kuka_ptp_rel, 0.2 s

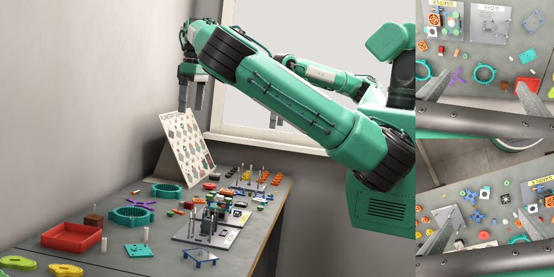R joints 144 70 -122 118 -66 99 -134, 439 -378 290, 0 1 -100, 0 100 1, 110. L joints 119 21 -96 82 116 -98 61, 595 58 351, 0 1 -100, 0 100 1, 110. Torso joints 559. Base. Camera 68 1393 493, 33 -93 -15, -93 -34 10

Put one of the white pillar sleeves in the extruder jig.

R: PTP_REL {A1 0.05, A2 -0.06, A3 0.05, A4 0.09, A5 0.06, A6 0.01, A7 0.14}
L: PTP_REL {A1 0.03, A2 0.09, A3 0.04, A4 0.12, A5 0.01, A6 0.01, A7 0.04}
SET_base({forward 13.2, left 35.2, turn_left 1.92})
